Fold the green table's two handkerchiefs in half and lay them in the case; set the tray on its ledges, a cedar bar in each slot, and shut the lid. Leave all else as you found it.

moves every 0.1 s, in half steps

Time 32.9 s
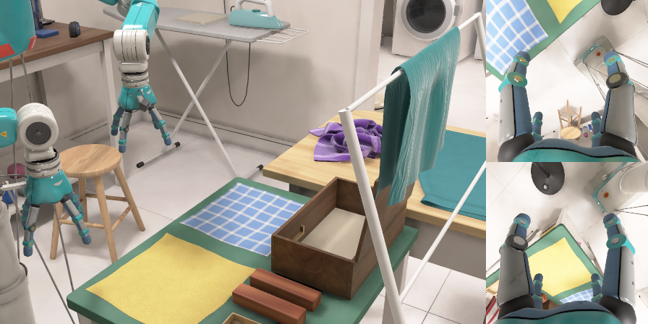C526 R408646482501600500540499592126t500427623i572500623m500572623r428500623e340580459 L437631559500600500460500408126t500573623i573500623m500427623r427500623e429565629

R498498500t500501500i499500500m500499500r501500500 L498498500t500499500i499500500m500501500r501500500
R501498506500498500500t500509500i491500500m500491500r509500500 L501498504500492500500t500491500i491500500m500509500r509500500
R503496514500494500500t500512500i488500500m500488500r512500500 L502498508500482500500t500488500i488500500m500512500r512500500
R509496527500488500500t500511500i489500500m500489500r511500500 L508498515500462500500t500489500i489500500m500511500r511500500
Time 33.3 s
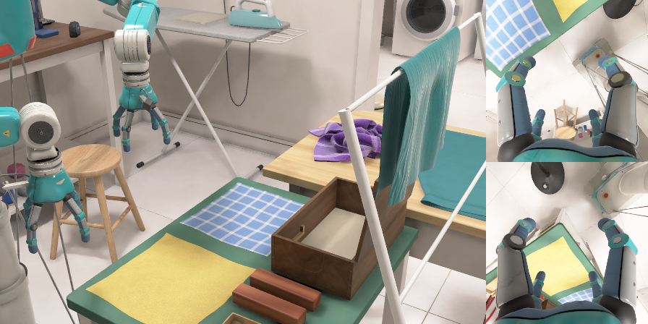C526 R409646484500600500537499593112t500437624i563500624m500563624r437500624e340580460 L438631560500600500469500405112t500563623i563500624m500437624r437500624e429565630

R514498542500480500500t500508499i490500499m500490499r510500499 L512498522500440500500t500492500i490500500m500510500r510500500
R522498554500474500500t500506500i496500500m500497500r504500500 L517502529500422500500t500494500i496500500m500504500r504500500
R525498562500470500500t500504500i496500500m500496500r504500500 L521504534500408500500t500495500i496500500m500504500r504500500
R527500568500468498500t500500501i492500501m500492501r508500501 L523508536500400500500t500501500i493500500m500507500r507500500
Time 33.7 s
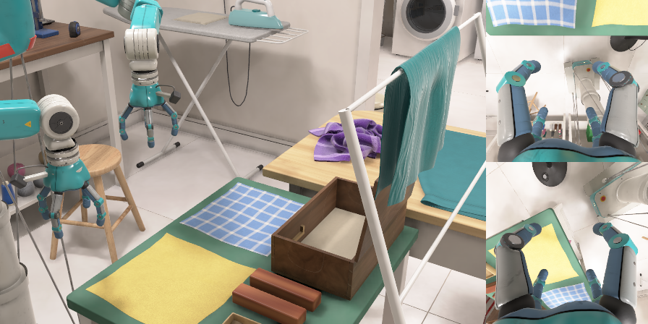C526 R414646496500600500517499598099t500444623i556500623m500556623r444500623e347580466 L442632566499600500530500405098t500555624i557500623m500443623r443500623e428568635

R525502570500468498500t500514501i471500498m500471498r529500498 L523512536500398500500t500487501i472500498m500528498r528500498
R527502570500468500500t500501500i499500500m500499500r501500500 L523520536502398500500t500499500i499500500m500501500r501500500
R527504570500468500500t500516499i483500498m500483498r517500498 L521528536502398500500t500484499i482500498m500518498r518500498
R527506568500468500500t500494499i514500500m500514500r486500500 L521538536500398500500t500505499i513500500m500487500r487500500
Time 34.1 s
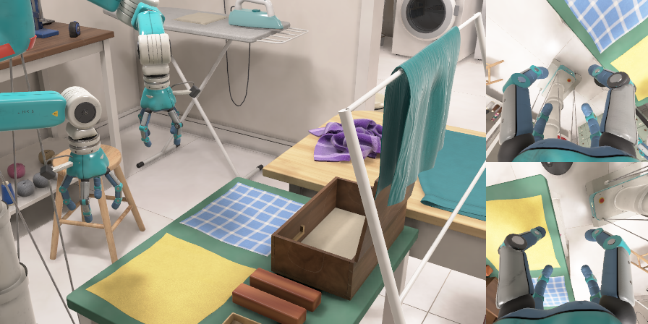C526 R420648511500600500493500600073t500454624i541500624m500541624r459500624e356580477 L447638574499600500588501453074t500546624i541500623m500459623r459500623e426573641

R525510568500468500500m500511499 L521546536500398500500e476540520
R524510564500470500500 L521548534500406500500e475540514
R520510557500474500500i507500499r493500499 L517546529500416500500
R516506541500480498500 L513536521500436498500
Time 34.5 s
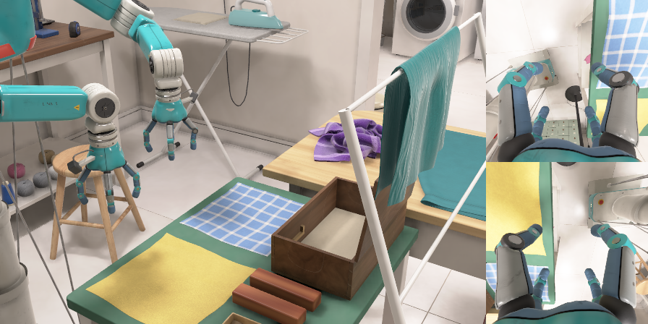C526 R425650523500600500474500596094t500446623i553500624m500553623r447500624e363579490 L451647580499600499599501512094t500554623i553500624m500447624r447500624e421581644

R511504528500486498500 L508524515501458498500
R504500516 L504512507500476500500
R499498506500498500500
L498498500
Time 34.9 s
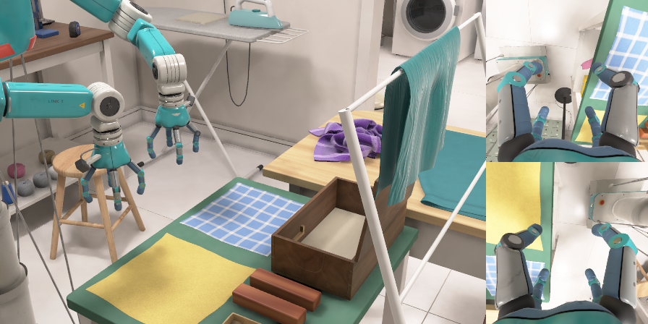C526 R426651527500600500467500594095t500445623i554500623m500554623r446500623e364578494 L453651582499600499594501533095t500554623i554500623m500446623r446500623e419583644

hold
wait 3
R498496500 L497494503
hold
L498496500
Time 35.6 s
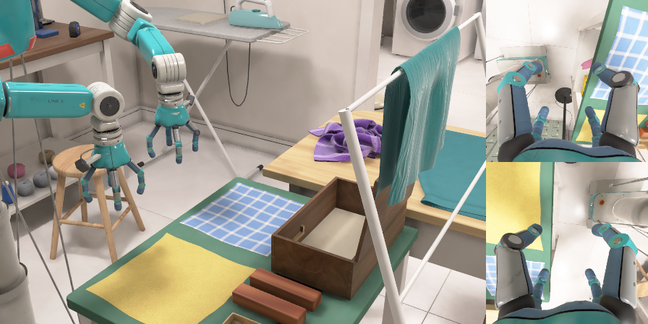C526 R426651527500600500467500594095t500445623i555500623m500554623r445500623e364578494 L453651582499600499595501533095t500554623i554500623m500446623r446500623e419583645

R498496500
hold
hold
B501500505
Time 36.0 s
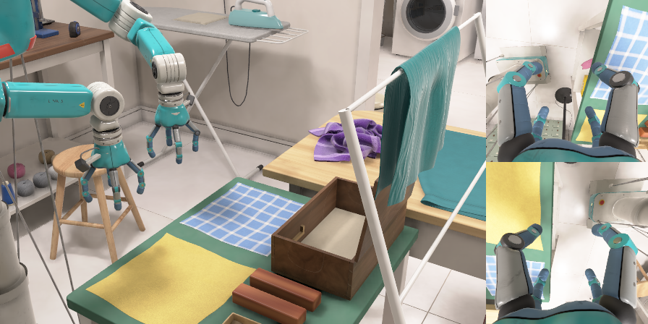C526 R426651527500600500467500594095t500445623i555500623m500554623r445500623e364578494 L453651582499600499595501533095t500554623i554500623m500446623r446500623e419583645

B502500514
B504500525
L497496505 B506501534
R499498504 B507502541
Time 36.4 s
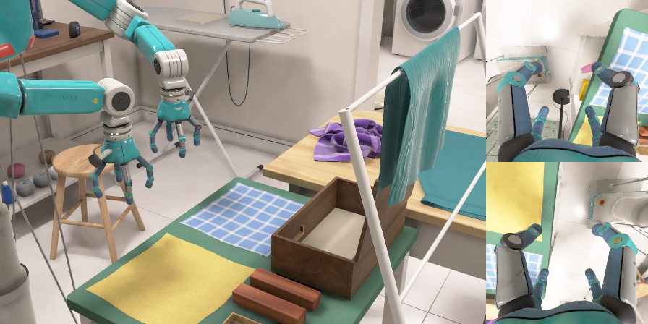C526 R431651534500600500460500591095t500445623i555500623m500554623r445500623e371578496 L453650592500600499592501540095t500554623i554500623m500446623r446500623e416583650

B508504546
B510505553
L500500502 B511507557
B512510558
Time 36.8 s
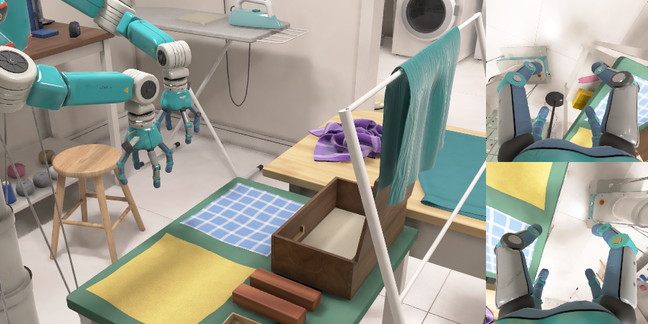C526 R441651553500600500443500582095t500445623i555500623m500554623r445500623e388578503 L452651613500600499582501557095t500554623i554500623m500446623r446500623e405583663

B513512559
B515515559
R500498502 B516517560
L500498502 B517520560
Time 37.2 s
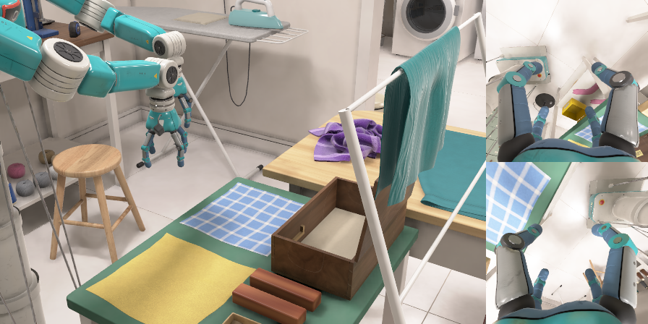C526 R448651575500600500427500569095t500445623i555500623m500554623r445500623e409578517 L446651636500600499569501573095t500554623i554500623m500446623r446500623e388583676

B517522560
B517524559
B517527556
B517529553
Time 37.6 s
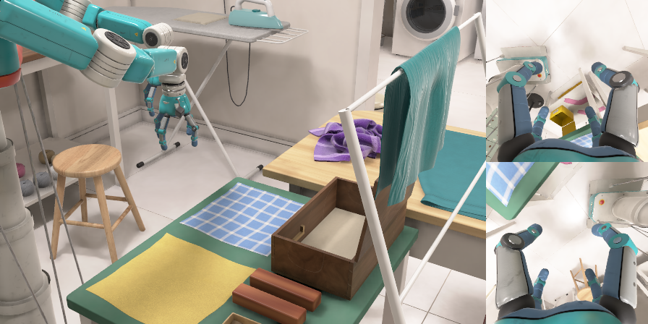C526 R452651605500600500412500547095t500445623i555500623m500554623r445500623e428578536 L434650663500600499547501588095t500554623i554500623m500446623r446500623e369583685

R500498500 B515531549
B514534545
B512536538
B511538533
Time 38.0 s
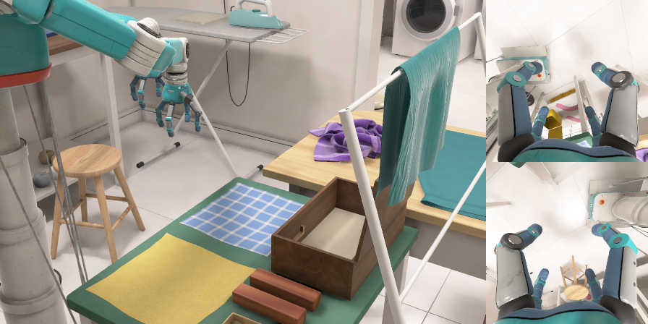C526 R451651627500600500404500529095t500445623i555500623m500554623r445500623e441578555 L421651680500600499529501596095t500554623i554500623m500446623r446500623e353583690

B509540526
L502498500 B507542518
B505543509
R499496496 B503545500
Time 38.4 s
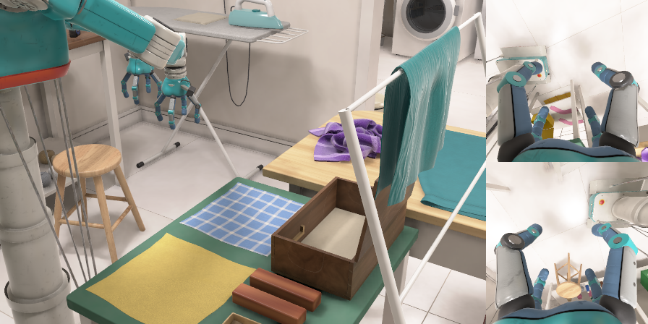C526 R449651640500600500402500518095t500445623i555500623m500554623r445500623e447578568 L414651690500600499518501598095t500554623i554500623m500446623r446500623e344583691

B501546491
hold
hold
hold
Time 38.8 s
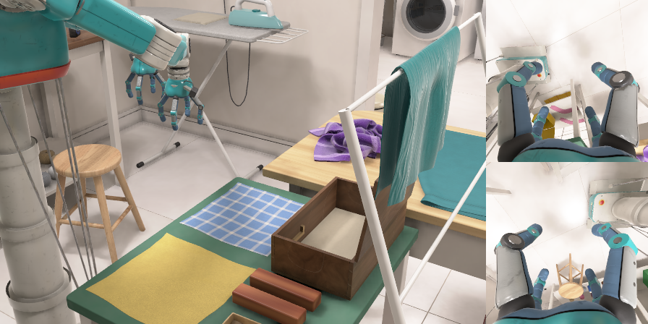C526 R451651637500600500402500521095t500445623i555500623m500554623r445500623e448578566 L418651688500600499521501598095t500554623i554500623m500446623r446500623e347583692

hold
hold
hold
hold
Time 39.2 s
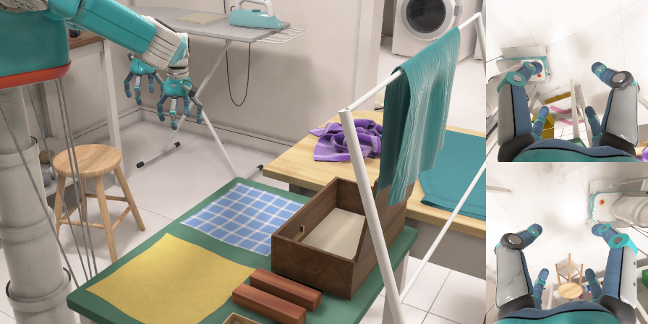C526 R451651638500600500402500520095t500445623i555500623m500554623r445500623e448578567 L417651689500600499520501598095t500554623i554500623m500446623r446500623e346583692

hold
hold
hold
B500500499
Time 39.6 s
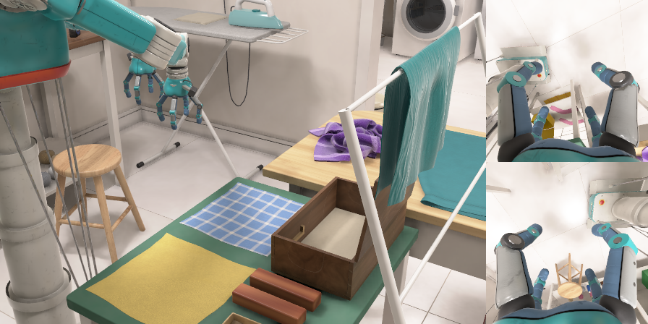C526 R451651638500600500402500520095t500445623i555500623m500554623r445500623e448578567 L417651689500600499520501598095t500554623i554500623m500446623r446500623e346583692

B501500495
B502500493
B503500484
B506500467
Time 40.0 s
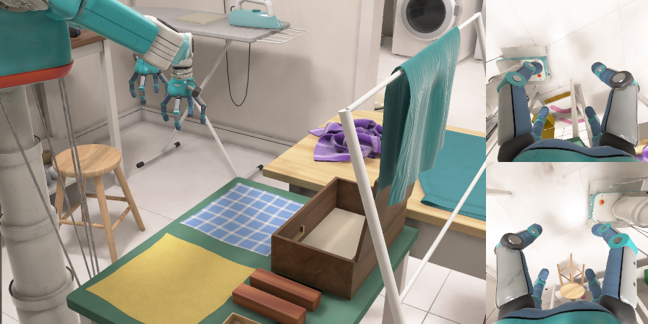C526 R454651636500600500403500523095t500445623i555500623m500554623r445500623e449578567 L422651688500600499523501597095t500554623i554500623m500446623r446500623e350583693

R499498496 B508499455
R503500497 L504498499 B511497448
L504500499 B514496444
B516494440
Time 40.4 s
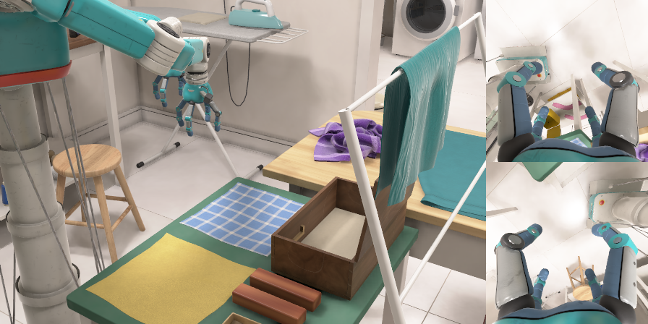C526 R467651623500600500408500538095t500445623i555500623m500554623r445500623e451578557 L443651680500600499538501592095t500554623i554500623m500446623r446500623e371583696

B518492438
R501498498 B520490439
B522487442
B523485444
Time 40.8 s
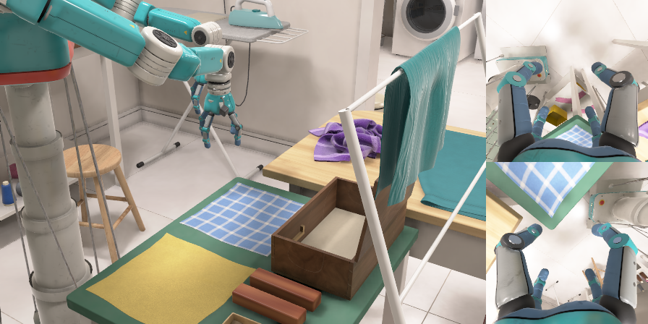C526 R483651601500600500419500559095t500445623i555500623m500554623r445500623e451578540 L473651662500600499559501581095t500554623i554500623m500446623r446500623e406583695

B523483443
B524481442
L501496498 B524478441
B524476440
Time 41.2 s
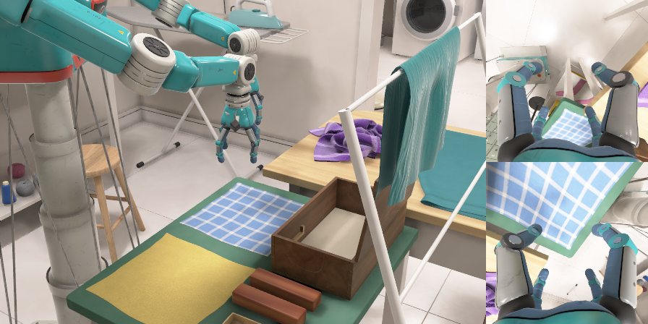C526 R495651576500600500436500577095t500445623i555500623m500554623r445500623e449578525 L500651637500600499577501564095t500554623i554500623m500446623r446500623e442583686

B524474441
B523471444
B522469446
B521466449
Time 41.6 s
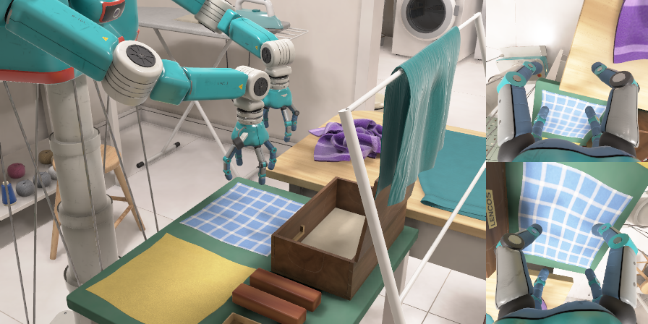C526 R501651551500600500455500589095t500445623i555500623m500554623r445500623e445578511 L521650609499600499590501545095t500554623i554500623m500446623r446500623e476583669

B519464453
B517462459
L498498500 B516459465
B514457470
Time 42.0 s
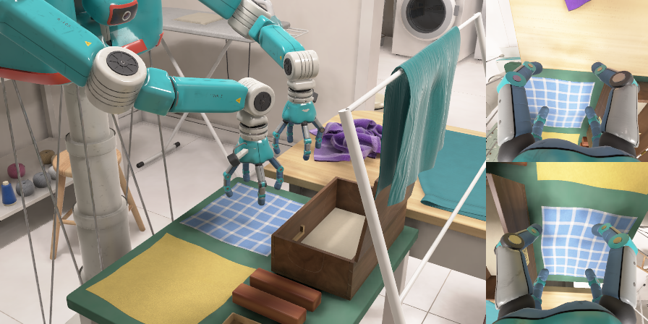C526 R503651529500600500473500596095t500445623i555500623m500554623r445500623e440578500 L533651582499600499596501527095t500554623i554500623m500446623r446500623e501583649

B511455477
B508454484
B506452492
B503451500
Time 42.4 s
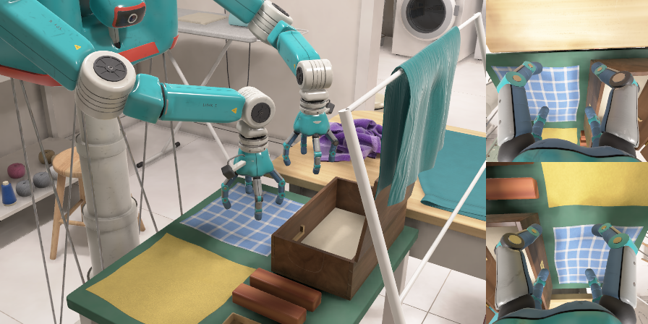C526 R502651516500600500483500599095t500445623i555500623m500554623r445500623e436578494 L538651566499600500599501517095t500554623i554500623m500446623r446500623e514583634

L497496503 B501449508
hold
hold
hold
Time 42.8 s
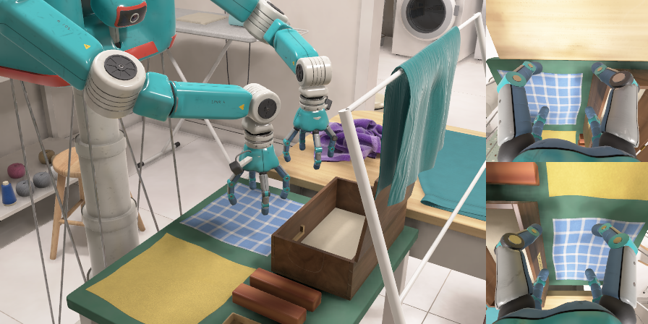C526 R505651522500600500478500597095t500445623i555500623m500554623r445500623e440578495 L537651574499600500598501522095t500554623i554500623m500446623r446500623e511583639

hold
hold
hold
hold
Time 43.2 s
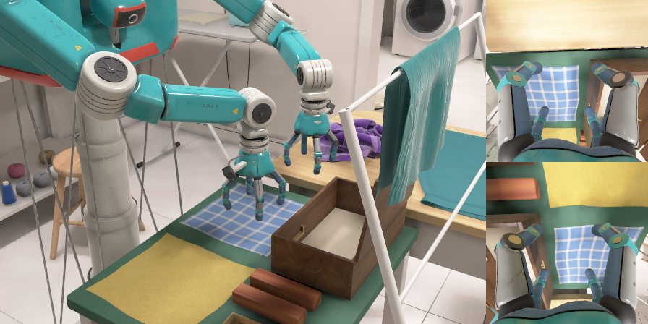C526 R503651517500600500482500598095t500445623i555500623m500554623r445500623e436578494 L538651567499600500598501518095t500554623i554500623m500446623r446500623e514583634

hold
hold
hold
B500500500
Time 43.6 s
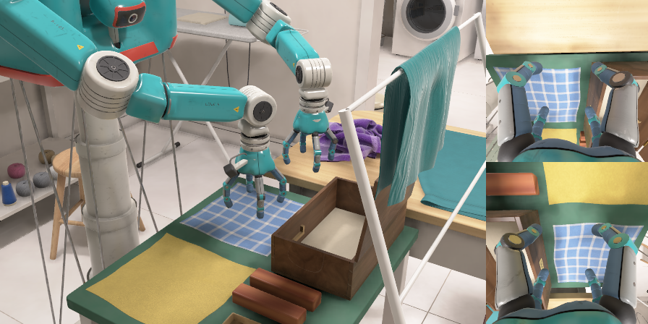C526 R503651518500600500481500598095t500445623i555500623m500554623r445500623e437578494 L537651569499600500598501519095t500554623i554500623m500446623r446500623e513583636

hold
R500496498
R496496501e499506496 L500496500e502504500
Re498510492 Le504508499
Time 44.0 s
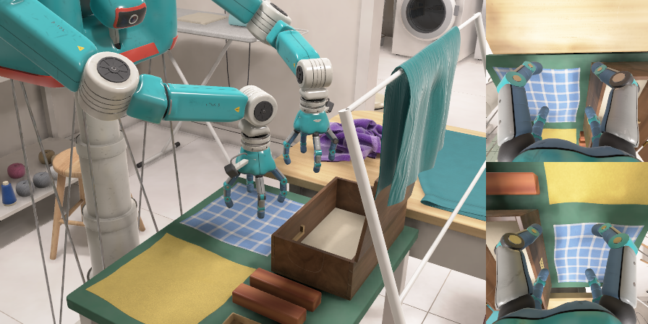C526 R503651518500600500481500598095t500445623i555500623m500554623r445500623e437579493 L537651569499600499598501519095t500554623i554500623m500446623r446500623e513583636

R498496500e500510492 L498496500e504510501
Re500510492 Le505510503
Re500512492 Le505512503
Re500514492 Le505514505
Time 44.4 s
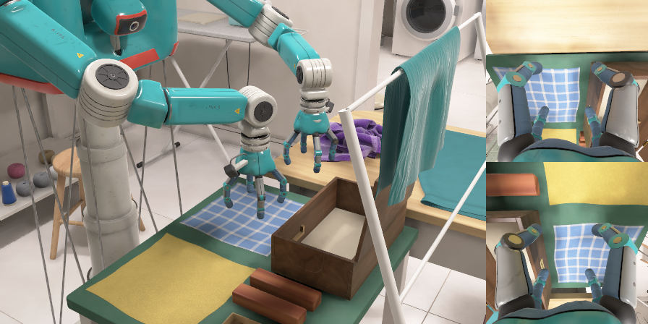C526 R503651518500600500481500598095t500445623i555500623m500554623r445500623e437581492 L538651569499600500598501519095t500554623i554500623m500446623r446500623e514585636

Re502514491 L497494503e505516505
R499496502e502516491 Le507516504
R500496502e502518491 L500496502e508518506
Re502520489 Le508520506
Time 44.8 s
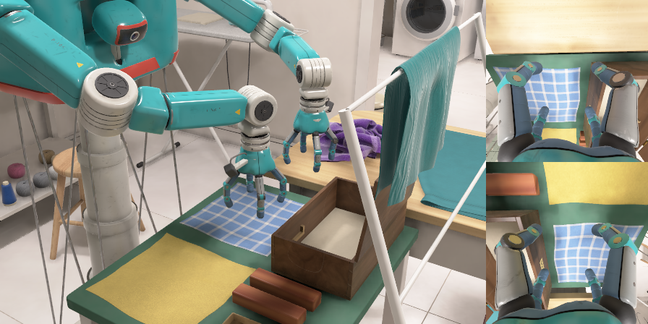C526 R503651518500600500481500598095t500445623i555500623m500554623r445500623e437585490 L537650569499600500598501519095t500554623i554500623m500446623r446500623e516589637

Re503522489 Le509522504
Re503522489 Le509522504
Re503522489 Le509524504
Re503524489 Le509524504
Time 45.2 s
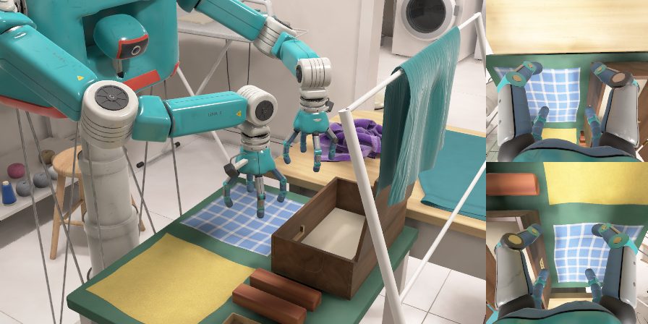C526 R503650518500600500481500598095t500445623i555500623m500554623r445500623e438589487 L537650569499600500598501519095t500554623i554500623m500446623r446500623e518594638

Re503526489 Le509524502
Re504524491 Le509524502
Re504522491 Le509524502
Re506524490 Le509524502
